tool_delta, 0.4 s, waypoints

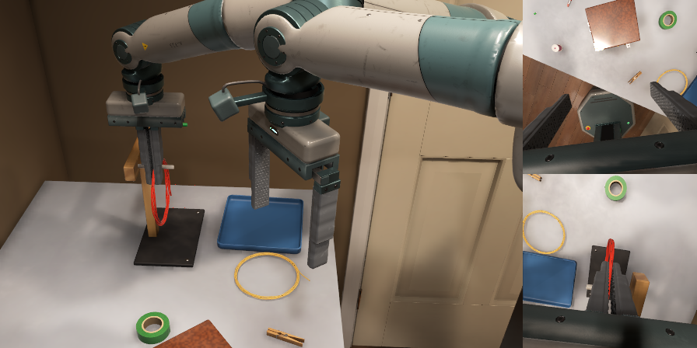R -196 592 874, 0 100 -1, -100 0 4, 5. L 39 466 573, 0 100 0, -51 0 86, 128. Camera 840, 1 56 83, 100 -1 0

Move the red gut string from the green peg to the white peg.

R499501502500500500496 L500500500
